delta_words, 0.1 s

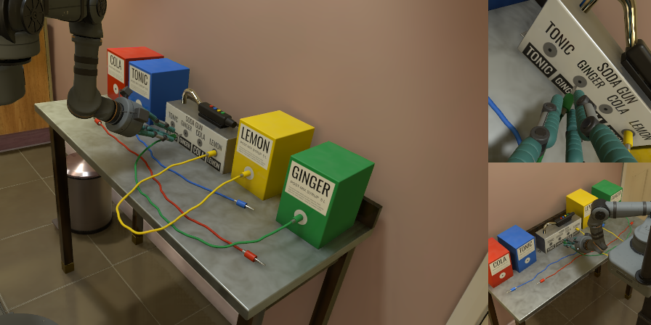R -156 540 1122, 64 49 59, 36 -87 33, 19. Camera 605, 7 47 88, 99 -15 0

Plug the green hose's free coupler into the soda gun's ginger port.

R right 2 up 1 away 1 tipaway 0 close 9
